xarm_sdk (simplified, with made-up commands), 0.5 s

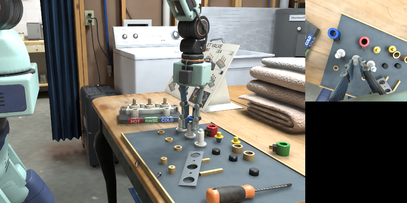R 525 35 819, -1 0 -100, 63 -77 0, 18. Camera 160 -765 1112, 28 93 -25, 96 -29 0
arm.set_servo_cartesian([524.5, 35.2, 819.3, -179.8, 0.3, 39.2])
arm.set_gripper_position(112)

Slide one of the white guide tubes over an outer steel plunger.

arm.set_servo_cartesian([513.6, 65.4, 891.0, -179.8, 0.3, 39.2])
arm.set_gripper_position(92)
